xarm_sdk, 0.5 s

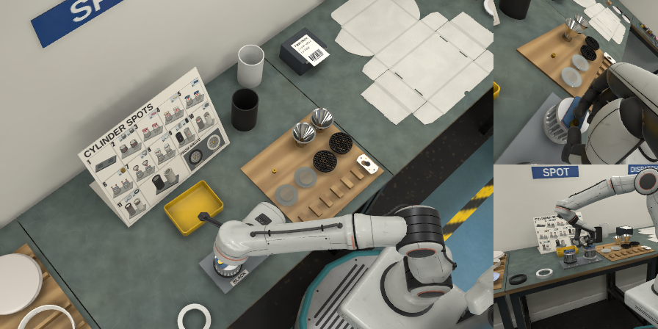R 487 220 86, 0 0 -100, 0 -100 0, 6, tips 24 47 154, 25 87 157, 9 61 104, -14 56 93, -30 56 84. Base. Camera 214 678 1566, 26 -36 -89, -76 -65 4
arm.set_servo_cartesian([486.6, 220.5, 86.2, 179.9, -0.2, -0.1])
arm.set_gripper_position(38)
arm.move_thumb(23.8, 46.7, 154.1)
arm.move_index(25.1, 86.9, 156.6)
arm.move_middle(9.2, 61.4, 104.2)
arm.move_ring(-13.9, 56.4, 92.7)
arm.move_little(-30.2, 55.6, 83.8)
base.move(0.0, 0.0, 0.0)

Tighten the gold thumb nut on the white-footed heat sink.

arm.set_servo_cartesian([488.3, 218.1, 90.8, 180.0, 0.2, 28.1])
arm.set_gripper_position(36)
arm.move_thumb(23.9, 46.7, 154.1)
arm.move_index(25.0, 86.2, 156.6)
arm.move_middle(9.1, 62.0, 105.2)
arm.move_ring(-14.0, 56.5, 93.0)
arm.move_little(-30.0, 55.6, 84.5)
